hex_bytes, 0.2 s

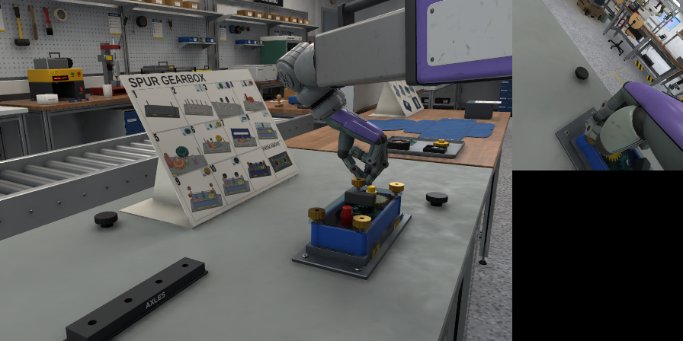R 191 213 753, 1 100 0, 99 -1 -14, 0, tips 26 47 116, 23 55 121, 7 58 123, -8 29 64, -17 31 57. Base. Camera 1137, -1 25 97, 100 2 0

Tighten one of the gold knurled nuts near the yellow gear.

800800800800800800FFA8157FE7F6800800800800800800800800800800800800800800800
